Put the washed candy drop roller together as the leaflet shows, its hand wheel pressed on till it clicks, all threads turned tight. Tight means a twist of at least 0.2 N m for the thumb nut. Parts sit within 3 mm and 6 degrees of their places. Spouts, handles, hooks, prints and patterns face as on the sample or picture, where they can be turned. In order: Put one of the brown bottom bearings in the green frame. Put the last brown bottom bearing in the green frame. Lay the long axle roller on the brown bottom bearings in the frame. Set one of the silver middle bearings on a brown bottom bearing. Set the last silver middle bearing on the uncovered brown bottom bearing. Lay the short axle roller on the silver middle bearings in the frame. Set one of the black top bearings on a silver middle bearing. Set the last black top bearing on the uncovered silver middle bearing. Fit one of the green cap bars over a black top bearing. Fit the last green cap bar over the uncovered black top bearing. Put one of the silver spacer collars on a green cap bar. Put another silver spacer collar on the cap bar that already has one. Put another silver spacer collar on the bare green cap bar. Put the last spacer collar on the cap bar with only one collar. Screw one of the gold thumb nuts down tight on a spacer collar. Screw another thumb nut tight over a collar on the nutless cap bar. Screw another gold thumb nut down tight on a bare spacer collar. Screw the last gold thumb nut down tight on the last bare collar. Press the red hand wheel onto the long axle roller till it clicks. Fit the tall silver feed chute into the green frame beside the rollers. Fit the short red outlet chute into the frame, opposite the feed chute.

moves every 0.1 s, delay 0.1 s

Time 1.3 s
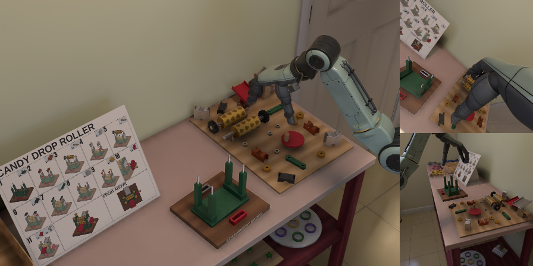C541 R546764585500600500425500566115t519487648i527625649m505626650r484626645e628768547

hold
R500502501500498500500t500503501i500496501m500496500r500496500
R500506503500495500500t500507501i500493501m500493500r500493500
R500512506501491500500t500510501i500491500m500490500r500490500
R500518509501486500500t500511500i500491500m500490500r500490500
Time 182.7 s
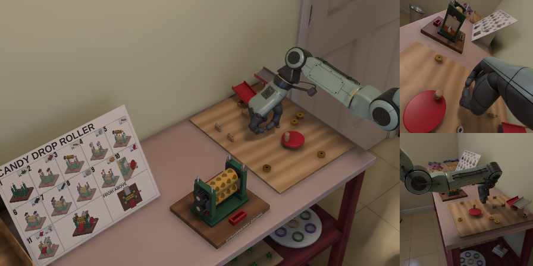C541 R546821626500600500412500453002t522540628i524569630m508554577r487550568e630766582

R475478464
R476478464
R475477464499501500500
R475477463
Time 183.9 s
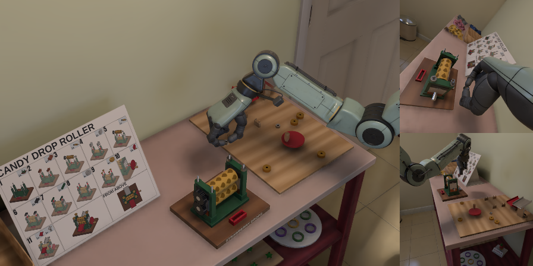C541 R513792576499600499410498457002t522540628i524569630m508554576r487552568e613763565

R472497459500501501500
R472499460
R475502463499501501500
R479504468499502501500
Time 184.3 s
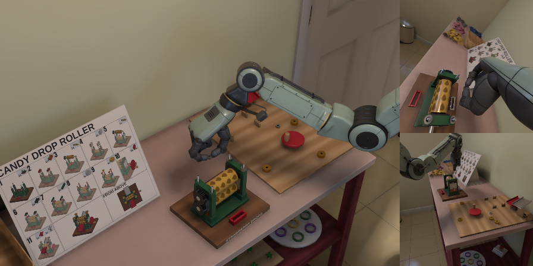C541 R500791558499600499409498458002t522540628i524569630m508554576r487552568e606759558

R487509480
R495512492
R499508498
hold
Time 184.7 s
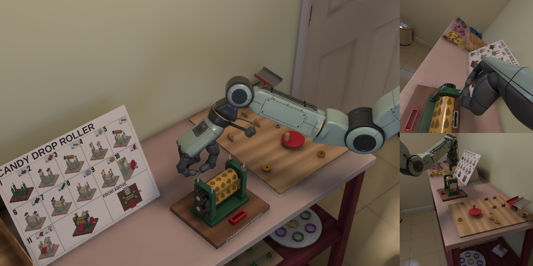C541 R495795550498600499408498460002t522540628i524569630m508554576r487552568e605758555

R500500501500500501500
hold
hold
hold
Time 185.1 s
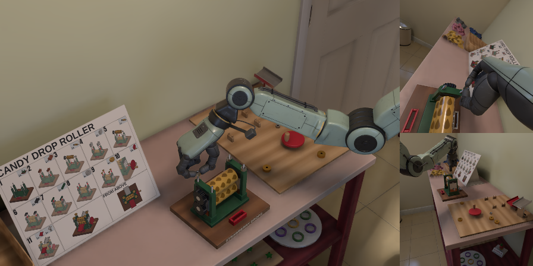C541 R495795550497600498409497460002t522540628i524569630m508554576r487552568e605758555

hold
R501503501
R501506501
R501507500
R501506500
